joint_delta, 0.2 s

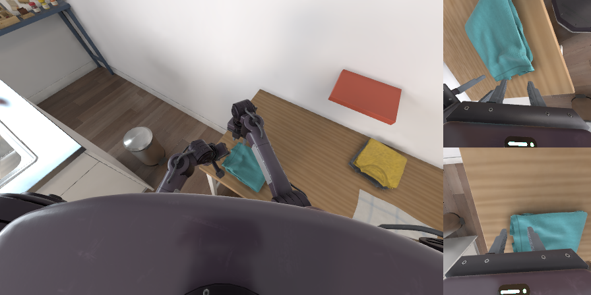R joints 19 -7 -23 77 -5 -99 -123, 507 -40 77, -2 -5 -100, -47 -88 5, 44. L joints -15 3 -16 112 -29 -67 74, 414 31 83, 36 -33 -87, -39 79 -47, 44. Torso joints 816. Base. Camera 118 7 728, 46 5 -88, 10 -99 0

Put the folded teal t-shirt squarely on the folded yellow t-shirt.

L489483490501561493659500 B500500500
